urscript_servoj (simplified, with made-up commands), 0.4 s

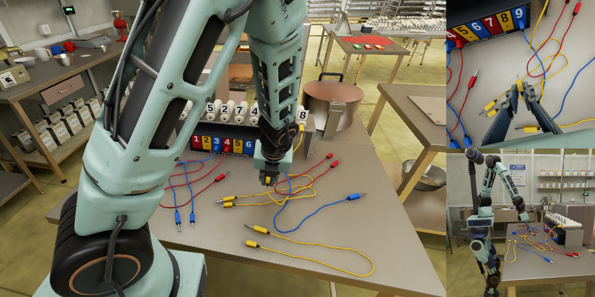R joints 58 28 22 128 16 9 -51, 419 -236 945, 35 -2 -94, -7 -100 -1, 14. Torso joints 426. Base. Camera -110 -181 1465, 79 13 -60, 14 -99 -3
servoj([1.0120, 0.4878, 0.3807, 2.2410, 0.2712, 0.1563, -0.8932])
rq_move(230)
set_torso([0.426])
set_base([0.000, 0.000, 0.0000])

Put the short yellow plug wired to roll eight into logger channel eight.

servoj([0.6628, 0.6284, 0.1587, 1.9090, 0.2424, 0.2938, -0.6875])
rq_move(255)
set_base([0.000, 0.000, 0.0002])
